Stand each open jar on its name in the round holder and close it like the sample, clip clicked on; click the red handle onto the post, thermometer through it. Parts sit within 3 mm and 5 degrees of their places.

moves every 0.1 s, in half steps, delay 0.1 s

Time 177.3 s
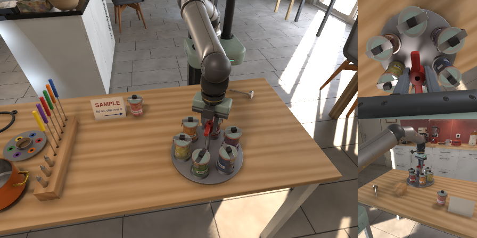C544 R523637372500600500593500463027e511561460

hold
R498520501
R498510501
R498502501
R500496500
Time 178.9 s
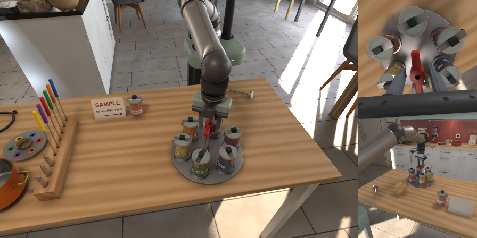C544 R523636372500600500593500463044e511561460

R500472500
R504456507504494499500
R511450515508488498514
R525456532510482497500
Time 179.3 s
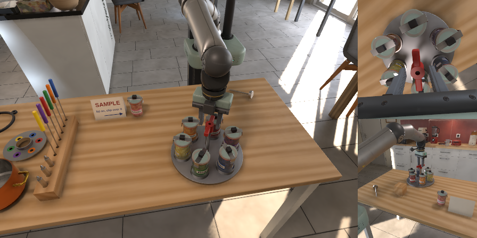C544 R524630373500600501594500465044e511559461

R538468549513478496500
R549480562518472497500e499476517
R556490573520470496500
R560496578520468498500
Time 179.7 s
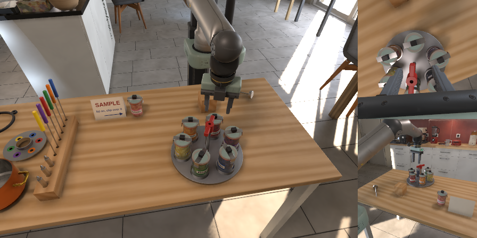C544 R531623383502599511598500482058e512553464

R561498582520468498500
R563500581521468500500
R561500582521468502500
R563502581520466502500e517484507
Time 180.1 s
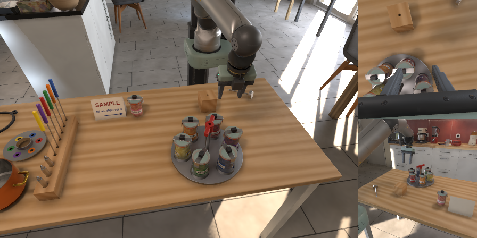C544 R545622401498597526600500506058e514547468

R561502582520468502500e518488505
R560506580520468504500e525492499
R559512574519468507500
R552526568519470507500
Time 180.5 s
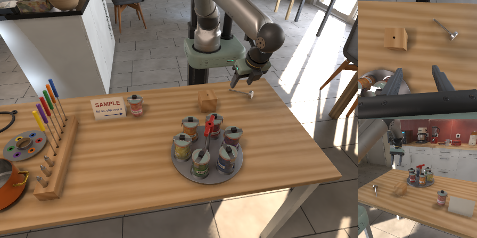C544 R558623419487592538595500531058e519544469

R547540563517470507500
R544550555515472508500
R542556554516472510500
R539560553516472510500e541538469
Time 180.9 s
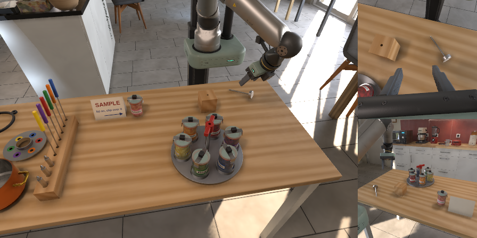C544 R569631433472585545585500552058e527546466

R539560553514472510500e542542468
R539560551514472510500
R541560550512472511500
R535554546510476512500
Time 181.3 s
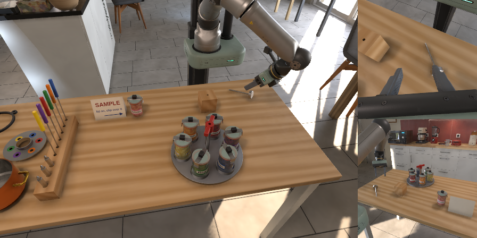C544 R578645445455577546572500570058e537554459

R529544539507480510500
R521532527506484506500
R514520517503490503500
R507510508503496501500
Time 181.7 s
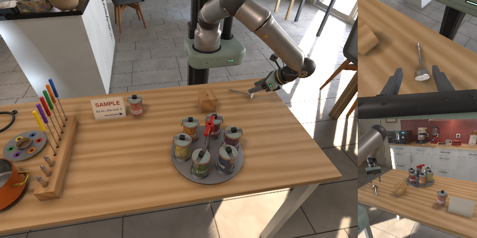C544 R584655453443570542560500580058e549562456

R504504505
R501502502
hold
hold
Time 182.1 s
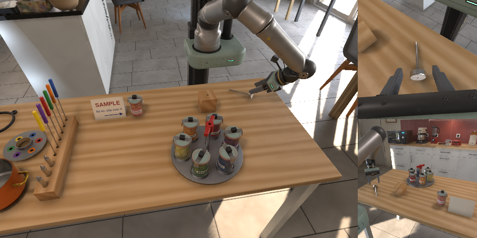C544 R585656454441569542558500581058e550563455

hold
R500514500
R502530499
R502542499e504532486
